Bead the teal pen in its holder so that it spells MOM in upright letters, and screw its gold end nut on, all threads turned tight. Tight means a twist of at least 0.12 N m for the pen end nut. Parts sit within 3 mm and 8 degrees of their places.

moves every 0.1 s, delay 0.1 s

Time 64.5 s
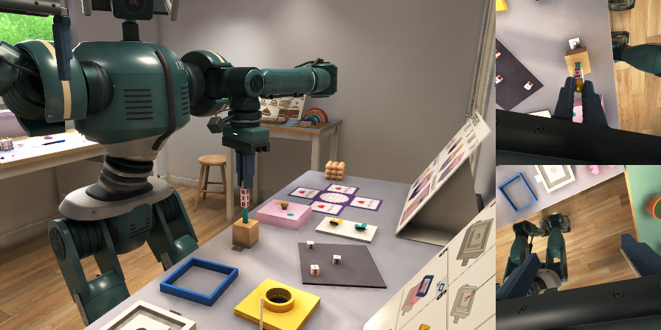C515 R426500370499600500439499421110e354460381 L499559438500600500450500587012e548503495

L500500500500560500500
L500501500500559500500
L500501500500559500500
L500500500500560500500e499499499
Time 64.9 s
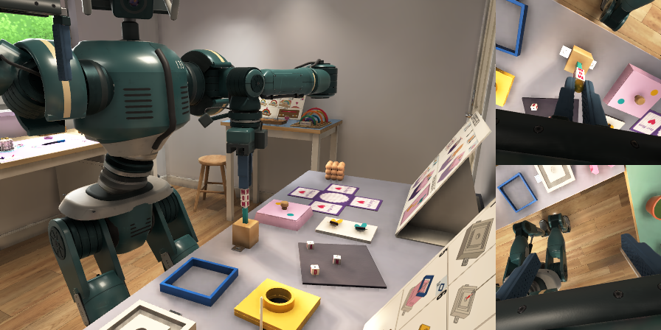C515 R426500370499600500439499421110e354460381 L499559438500600500537500593012e548504495

L500500500500560500500
L500500500500560500500
L500500500500560500500
L499500499500559500500
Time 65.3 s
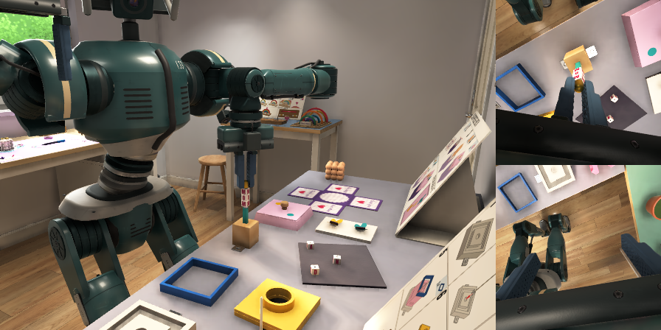C515 R426500370499600500439499421110e354460381 L500559438500600500596500529012e548504495

L499500499500559500500e500500499
L500500500500556500510
L500500500499535500506
L500500500499512500500
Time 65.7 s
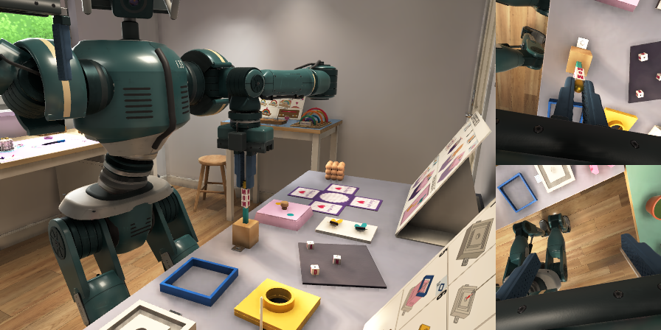C515 R426500370499600500439499421110e354460381 L499559437500600500586500449017e548505495

L500500500500502500500
L500500500500496500500
L500500500500475500500
L500500500500453500500
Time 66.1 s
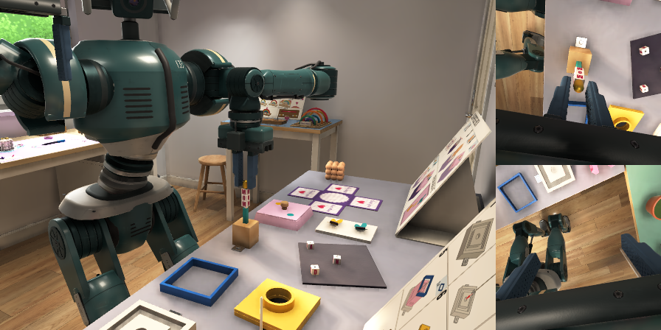C515 R426500370499600500439499421110e354460381 L499559437500600500587500452020e548505495

L500501500500443500500e500496500
L500501500500441501500
L500499500500441501500
L500499500500441500500
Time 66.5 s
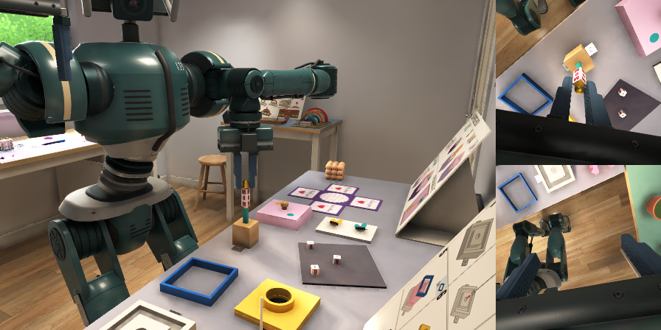C515 R426500370499600500439500421110e354461381 L499559437499600500594500533018e548504495

L500500500500441500500
L500500500500441500500
L500500500500441500500
L500500500500441500500e500495500
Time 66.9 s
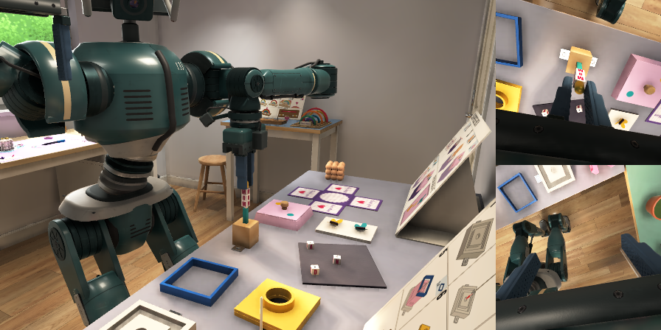C515 R426500370499600500439499421110e354461381 L499559437500600500534500594018e548504495

L500500500499441500500
L500500500499441500500
L500500500500441501500
L500500500500441501500
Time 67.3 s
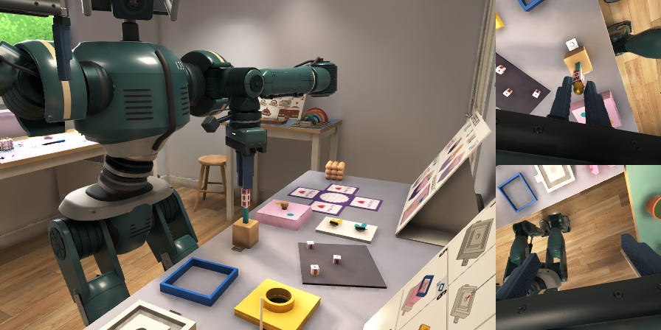C515 R426500370499600500439499421110e354461381 L499559437500600500439500579018e548503495

L500500500500441500500
L500500500500441500500
L500500500500441500500e499495499
L500500500500441500500
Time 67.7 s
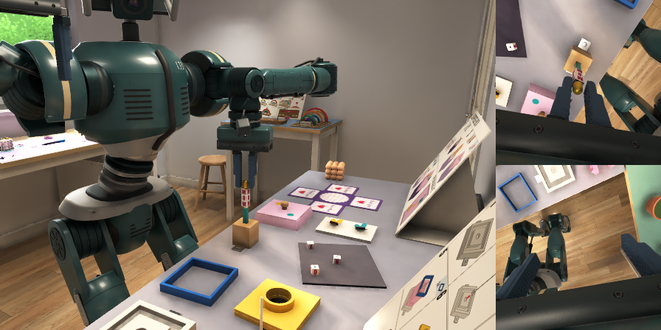C515 R426500370499600500439499421110e354461381 L499559437500600500401499514018e548503495

L500500500500441500500
L500500500500441500500
L500500500500441500500
L500500500500441500500
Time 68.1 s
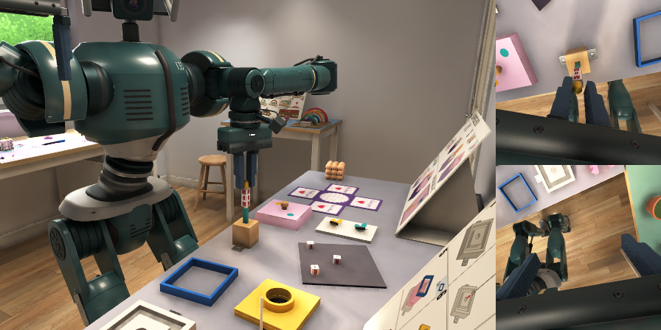C515 R426500370499600500439499421110e354461381 L499559437500600500427500432018e548501495

L500500500500441500500
L500500500500441500500e500496500
L500500500500441500500
L500500500500445500500
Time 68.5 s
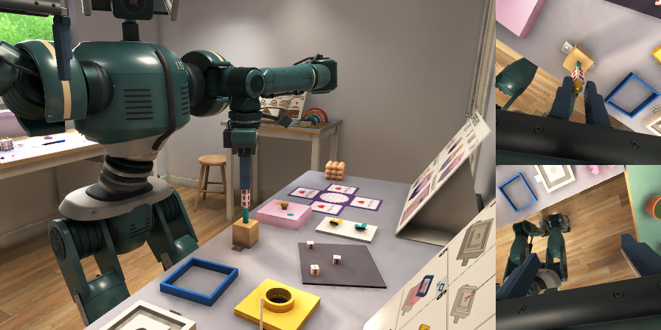C515 R426500370499600500439499421110e354460381 L499559437500600500518500402018e548500495

L500500500499466500500
L500500500500488500500
L500500500500498500500
hold
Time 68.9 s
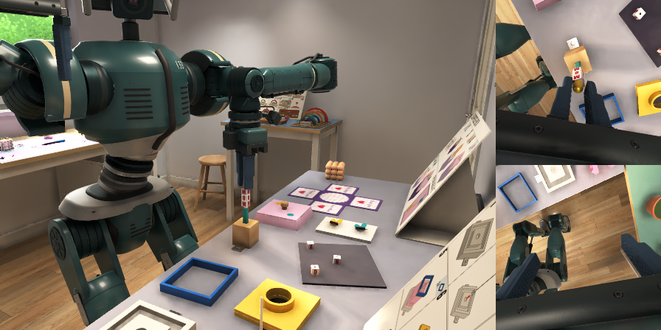C515 R426500370499600500439499421110e354460381 L499559437500600500547500412018e548500495

L500500500500500500482
hold
L500500500500504500500
L500500500500525500500
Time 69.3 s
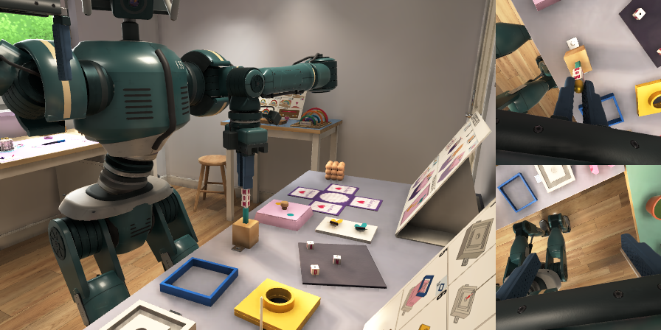C515 R426500370499600500439499421110e354460381 L499559437500600500546500411013e548500495

L500500500500548500500e501500502
L500500500500558500500
L500500500500559500500
L500500500500559500500
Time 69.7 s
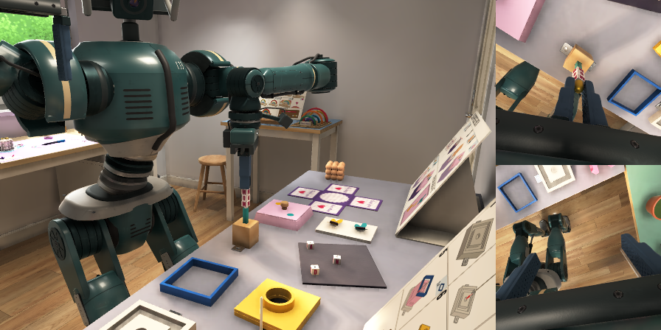C515 R426500370499600500439499421110e354460381 L499559438500600500479500402012e548500495

L500500500500559500500
L499500500500559500500e500499500
L499500500500560500500
L499500500500560500500
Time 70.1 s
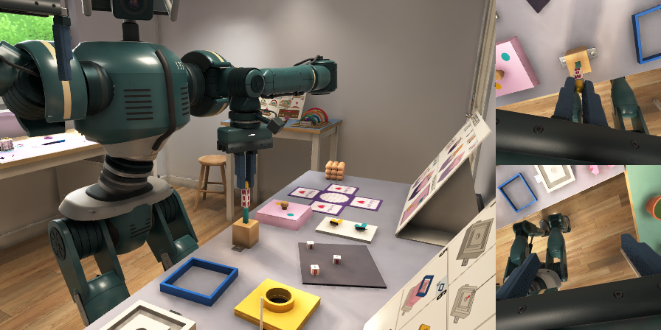C515 R426500370499600500439499421110e354461381 L499559438500600500411500455012e548501495

L500500500500560500500
L500500500500559500500
L500500499500559500500e500500500
L499500499500560501500
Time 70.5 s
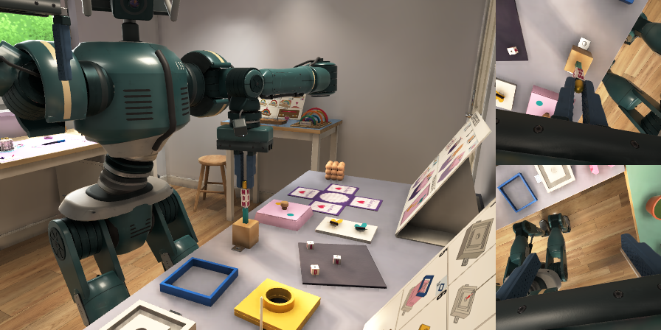C515 R426500370499600500439499421110e354461381 L499559438500600500409500541012e548503495

L499500500500560501500
L500500500500559500500
L500500500500559500500
L500500500500560500500e501500502
